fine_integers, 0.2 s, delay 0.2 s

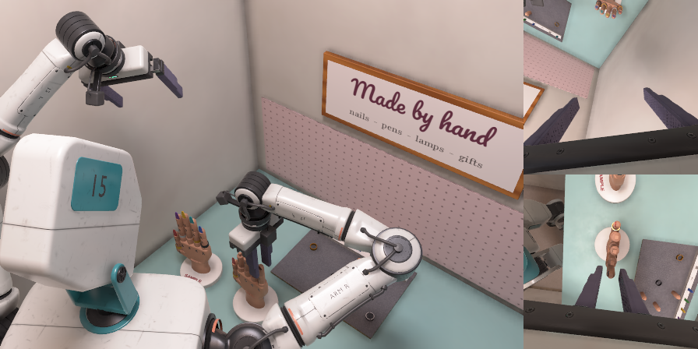R 330 -224 1005, 0 0 -100, 80 -59 0, 33. L 496 15 1379, 56 -10 -82, -5 99 -15, 128. Base. Camera -338 -342 1930, 73 11 -68, 9 -99 -6
32969,-22357,100465,-28031,-14139,-47,3271,49559,1463,137940,-1187,25403,-1700,12800,0,0,0

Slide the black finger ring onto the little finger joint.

33857,-23876,104697,-28044,-14159,-18,3264,49578,1496,137944,-1186,25402,-1698,12800,-24,6,-1
